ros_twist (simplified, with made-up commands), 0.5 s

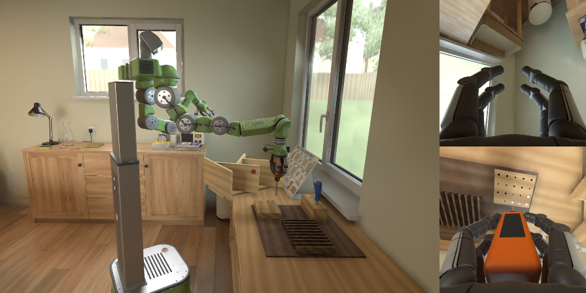R 557 -536 966, 0 1 -100, 35 94 1, 35, tips 18 -25 145, 18 25 145, -18 25 146, -18 -25 146. L 627 349 1185, 75 16 -64, -21 98 0, 30, tips 18 23 147, 18 -23 146, -18 -23 146, -18 23 146. Base. Camera -355 -1478 1362, 50 84 -20, 86 -51 1

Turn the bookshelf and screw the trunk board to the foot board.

right_twist: {linear: {x: -0.002, y: -0.002, z: -0.052}, angular: {x: -0.02, y: 0.00, z: 0.00}}
right_gripper: {position: 0.020}
right_thumb: {thumb_x: 0.000, thumb_y: 0.000, thumb_z: 0.000}
right_index: {index_x: 0.000, index_y: 0.000, index_z: 0.000}
right_middle: {middle_x: 0.000, middle_y: 0.000, middle_z: 0.000}
right_ring: {ring_x: 0.000, ring_y: 0.000, ring_z: 0.000}
left_twist: {linear: {x: 0.000, y: 0.000, z: 0.000}, angular: {x: 0.00, y: 0.00, z: 0.00}}
left_gripper: {position: 0.031}
left_thumb: {thumb_x: 0.000, thumb_y: 0.000, thumb_z: 0.000}
left_index: {index_x: 0.000, index_y: 0.000, index_z: 0.000}
left_middle: {middle_x: 0.000, middle_y: 0.000, middle_z: 0.000}
left_ring: {ring_x: 0.000, ring_y: 0.000, ring_z: 0.000}
cmd_vel: {linear: {x: 0.000, y: 0.000}, angular: {z: 0.000}}
